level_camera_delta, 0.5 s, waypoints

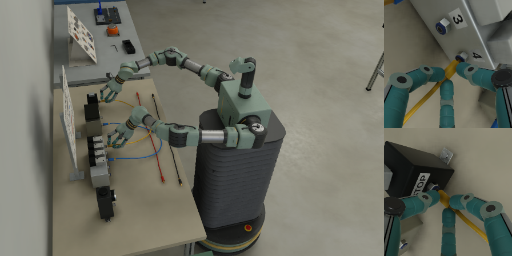R -451 1337 1705, -58 80 -15, 78 60 20, 14, tips 0 -20 147, 8 6 146, -12 8 146. L -345 1342 1328, -63 76 -16, -74 -65 -19, 14, tips 0 20 146, 9 -8 144, -10 -8 144. Base. Camera 1400, 4 67 74, 100 -6 0

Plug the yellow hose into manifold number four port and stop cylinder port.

R480494492500500501491i492494495m508495497 L479498490500499501488t500500500i491507495m509505495 B500500500
